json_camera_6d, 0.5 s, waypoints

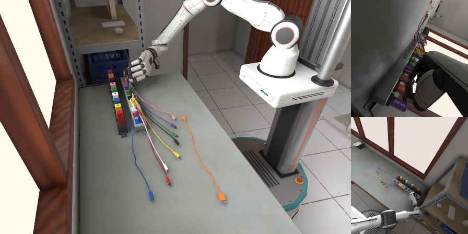R -270 -204 1226, -91 40 -10, 35 60 -72, 0, tips 24 51 154, 26 82 156, 9 61 103, -14 58 89, -31 57 80. Base. Camera 651, 0 -80 -61
{"arm": {"position": [-0.270, -0.204, 1.226], "rotation": [0.229, 0.690, 0.686, 0.345, 0.602, -0.720], "gripper": 0.000, "thumb": [0.024, 0.051, 0.154], "index": [0.026, 0.082, 0.156], "middle": [0.009, 0.061, 0.103], "ring": [-0.014, 0.058, 0.089], "little": [-0.031, 0.057, 0.080]}, "base": [0.000, 0.000, 0.000]}

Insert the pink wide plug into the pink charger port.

{"arm": {"position": [-0.265, -0.205, 1.226], "rotation": [0.225, 0.690, 0.688, 0.347, 0.603, -0.718], "gripper": 0.002, "thumb": [0.024, 0.050, 0.154], "index": [0.025, 0.084, 0.156], "middle": [0.009, 0.062, 0.106], "ring": [-0.014, 0.058, 0.094], "little": [-0.030, 0.056, 0.084]}, "base": [0.000, 0.000, 0.000]}
